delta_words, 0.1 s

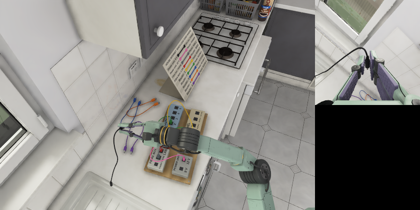R -165 734 468, -93 17 32, 14 -63 76, 11. Base. Camera 1197, -5 79 61, 100 6 0

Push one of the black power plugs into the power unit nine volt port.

R right 0 close 11 B500500500
